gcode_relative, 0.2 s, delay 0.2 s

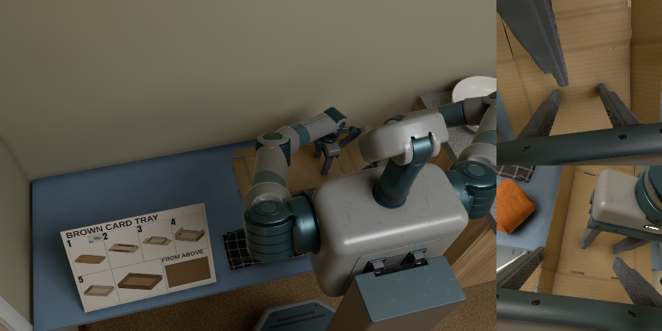R 534 -207 68, 9 55 -83, 99 0 11, 128. L 592 -153 15, 0 0 -100, -100 -1 0, 71. Base. Camera -386 438 1550, 55 -17 -82, -24 -97 4

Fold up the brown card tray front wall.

T1 G91 G1 X-2.7 Y-0.2 Z-7.1 A0.0 B0.0 C0.0 S128.0
